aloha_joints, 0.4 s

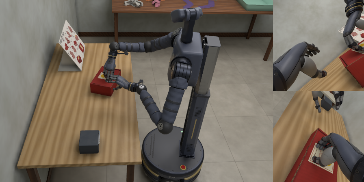R joints 47 29 -44 89 76 -79 -43, 541 -95 877, 1 0 -100, 14 99 0, 32, tips 16 23 124, 21 69 125, 4 69 125, -12 70 122, -28 72 109. L joints 9 34 -47 126 130 46 -111, 508 85 944, 82 -13 -56, -53 19 -83, 70, tips 15 -4 124, 21 -89 126, 4 -89 126, -13 -90 122, -27 -88 109. Torso joints 686. Base. Camera 212 1536 2069, 6 -78 -62, -99 -11 4
[0.154, 0.593, -0.824, 2.202, 2.266, 0.804, -1.945, 0.73, 0.015, -0.004, 0.124, 0.021, -0.089, 0.126, 0.004, -0.089, 0.126, -0.013, -0.090, 0.122, -0.027, -0.088, 0.109, 0.818, 0.509, -0.761, 1.547, 1.323, -1.376, -0.746, 0.33, 0.016, 0.023, 0.124, 0.021, 0.069, 0.125, 0.004, 0.069, 0.125, -0.012, 0.070, 0.122, -0.028, 0.072, 0.109, 0.686, 0.000, 0.000, 0.000]

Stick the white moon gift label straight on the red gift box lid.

[0.154, 0.593, -0.825, 2.205, 2.267, 0.806, -1.947, 0.73, 0.015, -0.005, 0.124, 0.021, -0.089, 0.126, 0.004, -0.090, 0.126, -0.013, -0.090, 0.122, -0.027, -0.091, 0.109, 0.839, 0.518, -0.749, 1.567, 1.342, -1.407, -0.723, 0.55, 0.014, 0.011, 0.124, 0.021, 0.085, 0.125, 0.003, 0.084, 0.125, -0.012, 0.081, 0.122, -0.028, 0.085, 0.109, 0.685, 0.000, 0.000, 0.001]
